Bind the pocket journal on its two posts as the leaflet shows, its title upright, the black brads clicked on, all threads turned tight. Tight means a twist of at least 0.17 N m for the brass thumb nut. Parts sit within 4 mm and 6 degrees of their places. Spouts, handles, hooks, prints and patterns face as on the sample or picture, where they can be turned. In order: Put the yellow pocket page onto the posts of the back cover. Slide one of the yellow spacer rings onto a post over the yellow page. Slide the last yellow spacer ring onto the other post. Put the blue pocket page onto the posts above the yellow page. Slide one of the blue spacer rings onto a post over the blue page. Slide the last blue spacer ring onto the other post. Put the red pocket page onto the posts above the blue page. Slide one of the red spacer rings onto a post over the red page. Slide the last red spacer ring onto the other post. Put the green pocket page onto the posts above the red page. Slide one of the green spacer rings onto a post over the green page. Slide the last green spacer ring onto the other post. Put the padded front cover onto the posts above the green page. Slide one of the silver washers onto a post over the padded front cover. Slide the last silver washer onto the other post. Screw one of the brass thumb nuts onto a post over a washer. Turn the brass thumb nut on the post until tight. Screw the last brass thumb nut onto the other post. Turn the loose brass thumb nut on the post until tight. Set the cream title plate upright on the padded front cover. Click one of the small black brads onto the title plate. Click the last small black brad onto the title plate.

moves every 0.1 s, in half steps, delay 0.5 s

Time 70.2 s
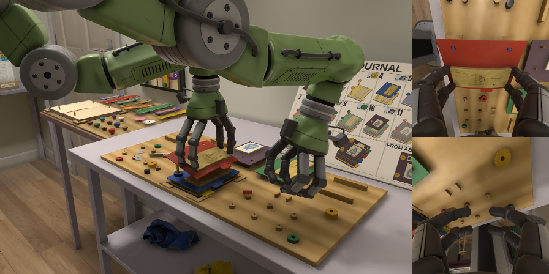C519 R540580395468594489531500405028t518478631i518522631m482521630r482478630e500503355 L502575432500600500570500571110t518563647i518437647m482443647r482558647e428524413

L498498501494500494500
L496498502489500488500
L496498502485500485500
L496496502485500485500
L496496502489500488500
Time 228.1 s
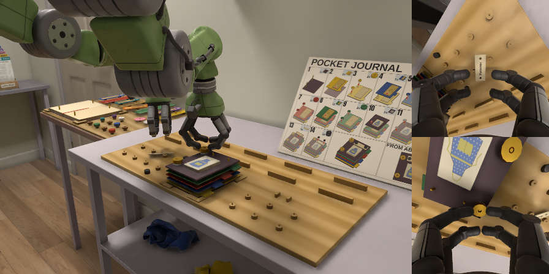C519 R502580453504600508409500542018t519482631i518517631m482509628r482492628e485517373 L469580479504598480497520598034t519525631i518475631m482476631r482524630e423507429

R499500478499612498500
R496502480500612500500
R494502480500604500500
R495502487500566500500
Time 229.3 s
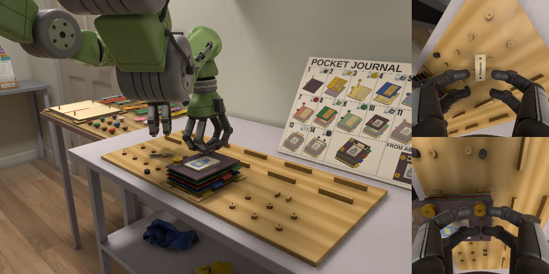C519 R504579446506600494572500569018t519483631i518517631m482509628r482492628e485518374 L470580479504598480497520598034t519525631i518475631m482476631r482524630e423507429

R504500512500394500500t500497500i500503500m500503500r500497500
R500498513500384500500t500495500i500506500m500507501r500493501
R497498515500384500500t500498500i500506500m500508502r500490502
R494498514500384500500i500503500m500507502
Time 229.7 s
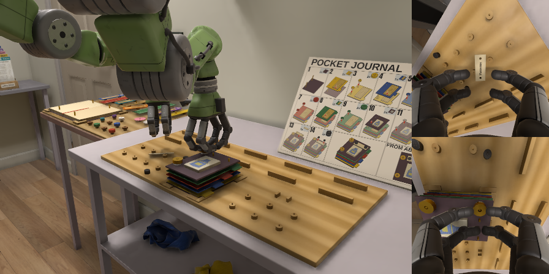C519 R504580447507600495562500579018t519482630i518517631m482509628r482492628e485518374 L470580479504598480497520598034t519525631i518475631m482476631r482524630e423507429

R491498514500384500500t500501500i500499500r500494501
R490498510501384502500t500501500r500497501e501490497 Le501502502
R486498508501384502500i500498500
R484498504502386499500m500501500
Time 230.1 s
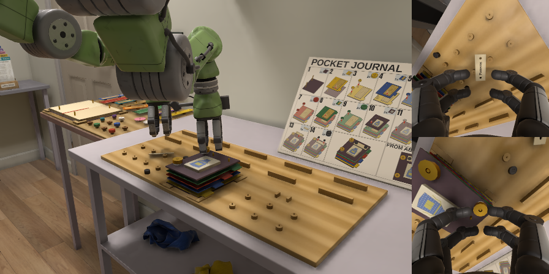C519 R505580449509600500495500600026t519478631i518520631m482514628r482488628e485518374 L470580479504598480497520598034t519525631i518475631m482476631r482524630e423507429

R482500501500386500500
R483498498500384500500
R484498495501384502500
R484498491501384502500
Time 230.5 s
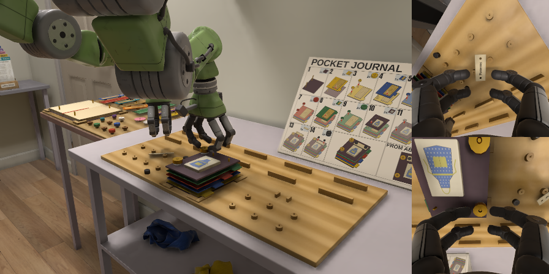C519 R504580453505600506422500562028t519478631i518522631m482520630r482480630e485517373 L469580479504598480497521598034t519525631i518475631m482476631r482524630e423508429

R486500487500384500500
R489500483500384500500
R492500481500384500500
R495498482500386500500
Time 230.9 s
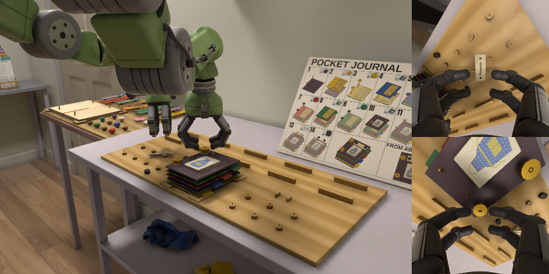C519 R500580454499600508402500483027t519479631i518521631m482521630r482479630e485516373 L470580479504598480497520598034t519525631i518475631m482476631r482524630e423508429

R499498480500384500500
R503498480500384500500
R506498481501384502500
R508498482500384500500
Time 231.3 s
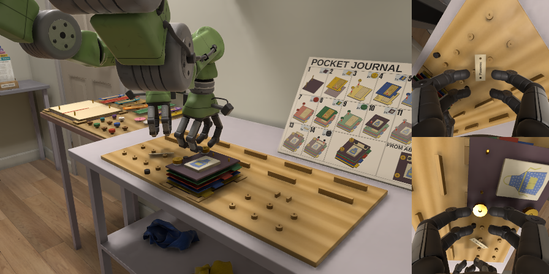C519 R497580452493600504448500415027t519479631i518521631m482521630r482479630e485514373 L470580479504598480497520598034t519525631i518475631m482476631r482524630e423508429

R510500485500384500500
R514500488500384500500
R516498492500384500500
R518498495500384500500
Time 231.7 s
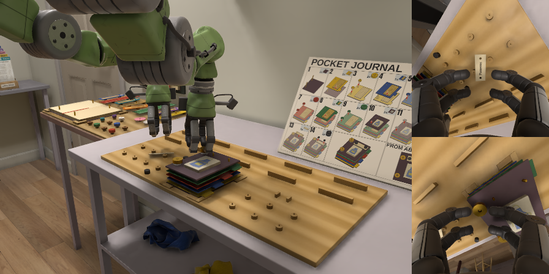C519 R496580448492600497529500404027t519479631i518521631m482521630r482479630e485512374 L470580479504598480497520598034t519525631i518475631m482476631r482524630e423508429

R515498499500392500500
R509500500500432500500
R504500498500474500500
hold
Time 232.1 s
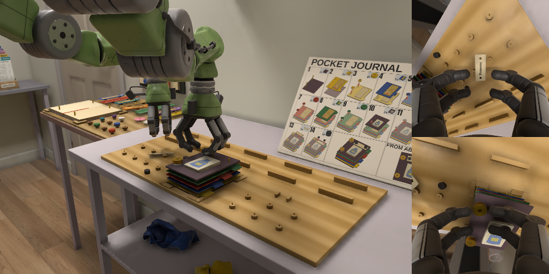C519 R499580445496600492591500459027t519479631i518521631m482521630r482479630e485509375 L470580479504598480497520598034t519525631i518475631m482476631r482524630e423508429

hold
R498498496500508500500t500503500i500497500m500498500r500503500
R496498497500516500500t500505500i500495500m500495500r500505500
R496498497500520500500i500495500r500505500
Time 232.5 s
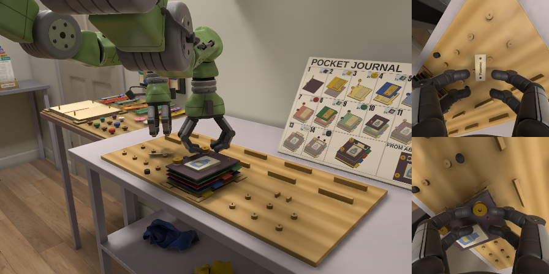C519 R502580445503600491596500528027t519479631i518521631m482521630r482479630e485507375 L470580479504598480497520598034t519525631i518475631m482476631r482524630e423508429

R497498499502520499500t500503500i500495500m500495500r500505500
R498498496502520499500t500498500i500500499m500495500r500505500
R496500497500522500500m500495500r500504500
R494500497500542500500t500503498i500494497m500496498r500504498
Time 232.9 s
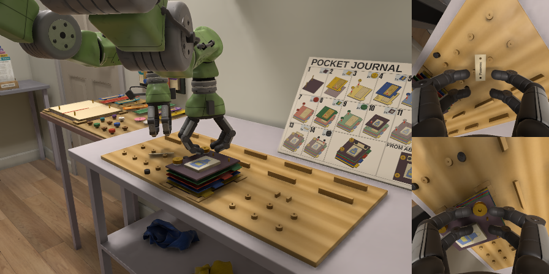C519 R502580445503600491596500528025t519479631i518521631m482521630r482480631e485507375 L470580479504598480497520598034t519525631i518475631m482476631r482524630e423508429

R490500498500566500500
R487500500500588500500t500505499i500492498m500497498r500503498
R485500501500602500500
R485500506500610500500
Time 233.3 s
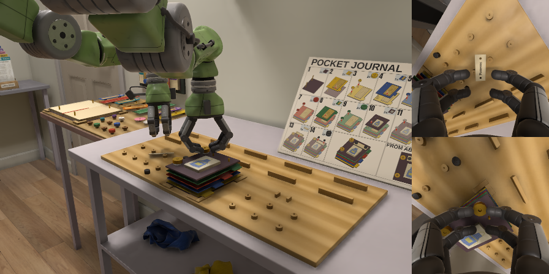C519 R501580445502600492599500514019t519482631i518517631m482515630r482486631e485508375 L470580479504598480497520598034t519525631i518475631m482476631r482524630e423508429

R487502509500612500500t500504498
R490502510500614500500
R493502513501614502500
R496502514501612502500
